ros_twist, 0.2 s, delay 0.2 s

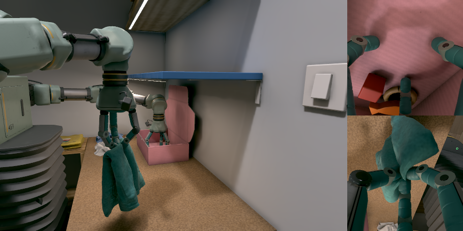R 448 -296 217, 0 0 -100, -96 26 0, 3, tips 0 -12 145, 8 4 143, -7 4 143. L 644 261 18, 0 0 -100, 43 90 0, 79, tips 0 48 147, 42 -22 147, -41 -23 146. Base. Camera 463 -840 385, 23 96 -17, 97 -23 1

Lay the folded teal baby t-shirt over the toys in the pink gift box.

right_twist: {linear: {x: 0.000, y: 0.000, z: 0.000}, angular: {x: 0.00, y: 0.00, z: 0.00}}
right_gripper: {position: 0.011}
right_thumb: {thumb_x: 0.000, thumb_y: 0.000, thumb_z: 0.000}
right_index: {index_x: 0.000, index_y: 0.000, index_z: 0.000}
right_middle: {middle_x: 0.000, middle_y: 0.000, middle_z: 0.000}
left_twist: {linear: {x: -0.004, y: -0.069, z: 0.000}, angular: {x: 0.00, y: 0.00, z: 0.00}}
left_gripper: {position: 0.082}
left_thumb: {thumb_x: 0.000, thumb_y: 0.000, thumb_z: 0.000}
left_index: {index_x: -0.005, index_y: -0.002, index_z: 0.000}
left_middle: {middle_x: -0.005, middle_y: -0.004, middle_z: 0.002}
cmd_vel: {linear: {x: 0.000, y: 0.000}, angular: {z: 0.00}}
